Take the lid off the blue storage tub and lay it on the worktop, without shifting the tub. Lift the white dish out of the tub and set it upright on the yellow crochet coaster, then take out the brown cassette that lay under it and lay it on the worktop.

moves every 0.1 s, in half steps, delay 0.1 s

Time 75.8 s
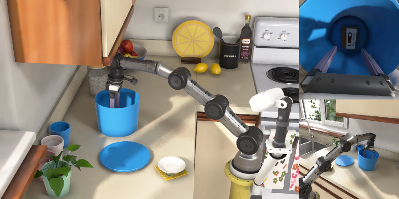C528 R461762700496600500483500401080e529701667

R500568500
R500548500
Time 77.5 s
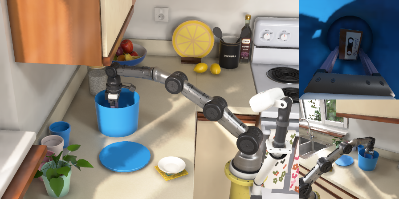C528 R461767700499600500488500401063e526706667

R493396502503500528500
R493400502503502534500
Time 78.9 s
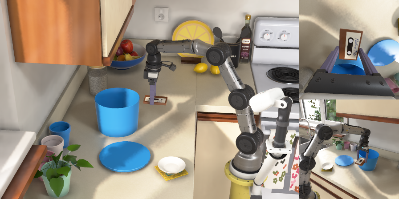C528 R504744694499600500487500401063e564669654

R503600500
R500588500
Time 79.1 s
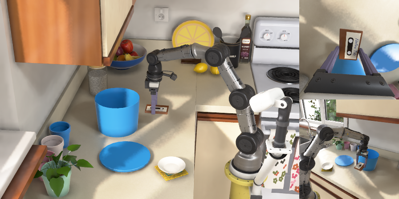C528 R505755694500600500487500401063e563671655

R500568500
R500546500
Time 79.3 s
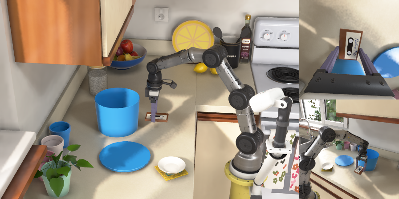C528 R505765694500600500487500401063e561673656

R500522500
hold
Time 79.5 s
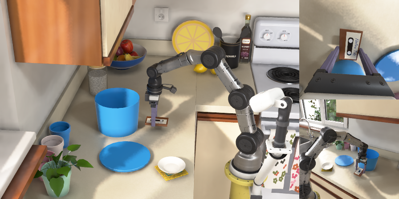C528 R505769694500600500487500401063e560674657

hold
R500522500
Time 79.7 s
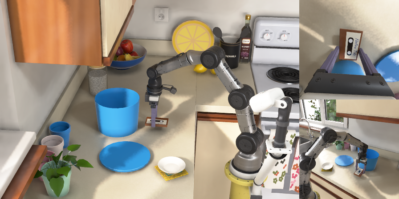C528 R505769694499600500487500401063e560674657

R500544500
R500544500
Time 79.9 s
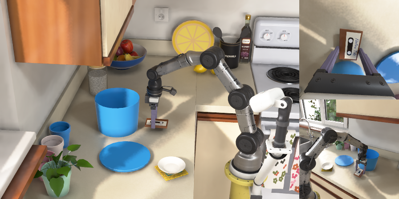C528 R505772694500600500487500401063e559675658

R500528500
R500514500
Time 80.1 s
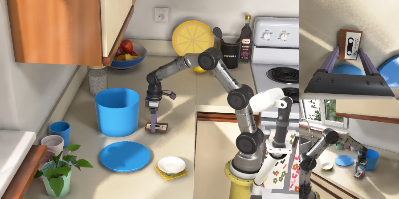C528 R505776694499600500487500401063e557676659

hold
hold
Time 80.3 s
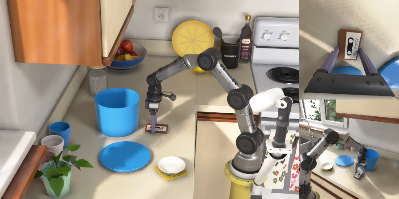C528 R505778694500600500487500401063e557677659

hold
R500500500500500500517
hold
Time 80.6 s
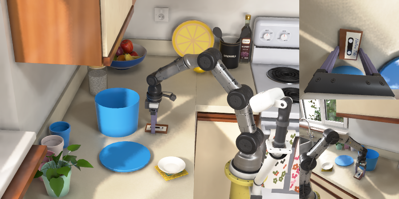C528 R505778694500600500487500401063e557677659

hold
hold
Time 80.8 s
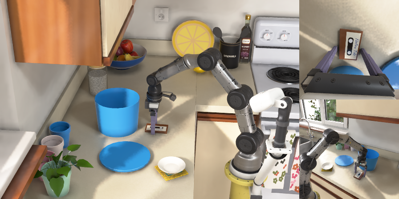C528 R505778694500600500487500401080e557677659

R500488500
R500464500
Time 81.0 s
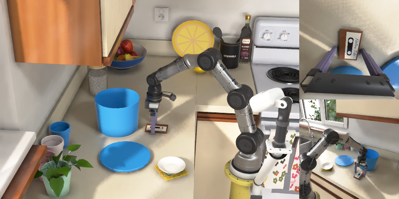C528 R505778694500600500487500401080e557677659

R500438500
R500420500
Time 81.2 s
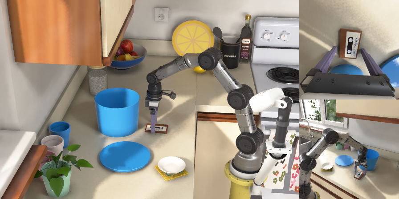C528 R505774694500600500487500401080e558676658

R500414500
R500422500
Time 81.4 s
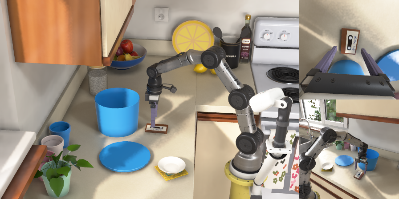C528 R505765694499600500487500401080e561673657

R500438500
R500458500
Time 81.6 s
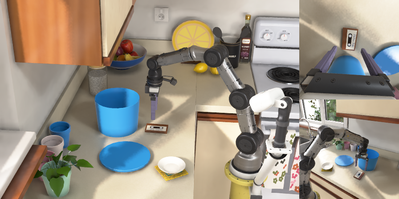C528 R505756694499600500487500401080e563671655

R500474500
hold
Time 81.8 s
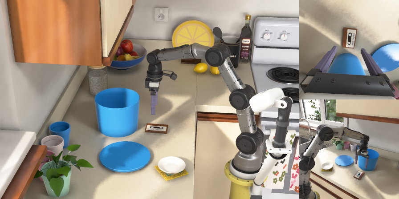C528 R505751694499600500487500401080e564670655

hold
hold
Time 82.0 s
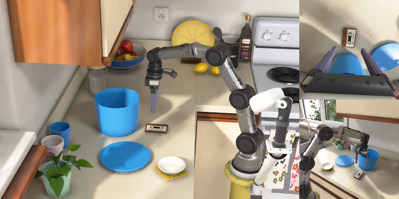C528 R505750694500600500487500401080e564670654

hold
hold
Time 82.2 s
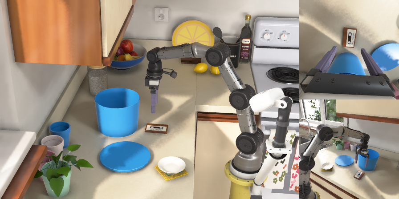C528 R505750694500600500487500401080e564670654

hold
hold
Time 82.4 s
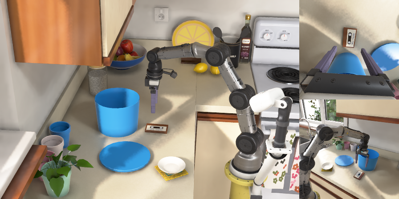C528 R505750694500600500487500401080e564670654

hold
hold
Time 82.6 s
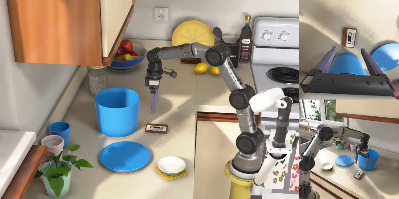C528 R505750694500600500487500401080e564670654

hold
hold
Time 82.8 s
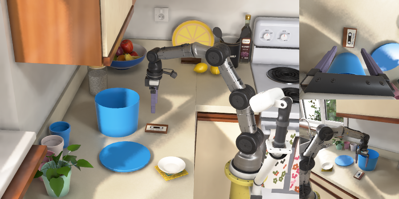C528 R505750694500600500487500401080e564670654

done
